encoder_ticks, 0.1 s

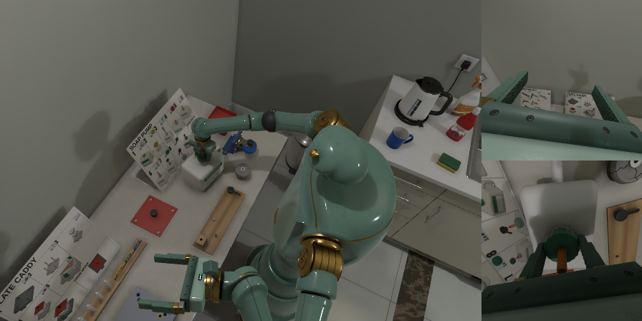R joints 43 30 -44 67 80 -104 -20, 506 -297 171, 1 1 -100, -96 29 0, 54. L joints 13 82 31 135 -153 80 4, 423 412 748, 99 12 -7, 8 -92 -38, 110. Torso joints 528. Base. Camera 250 591 1578, 5 -54 -84, -98 -20 7
2536,2391,1547,2808,2961,860,1824,54,2191,2984,2404,3586,305,2960,2099,110,528,0,0,2048

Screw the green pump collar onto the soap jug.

2529,2381,1565,2802,2953,848,2142,44,2191,2985,2403,3586,305,2959,2100,110,528,0,0,2048
